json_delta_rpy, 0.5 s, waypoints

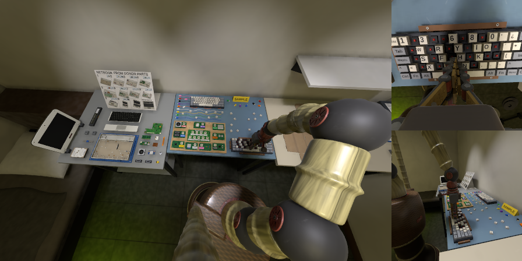R 487 15 49, 0 0 -100, 40 -92 0, 0. Base. Camera 33 221 920, 40 21 -89, 46 -89 0

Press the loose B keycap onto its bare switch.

{"arm": {"position": {"x": 0.4, "y": -0.3, "z": -12.2}, "rotation": {"roll": 0.1, "pitch": 0.0, "yaw": 0.0}}, "base": {"forward": -0.1, "left": 0.2, "turn_left": 0.0}}
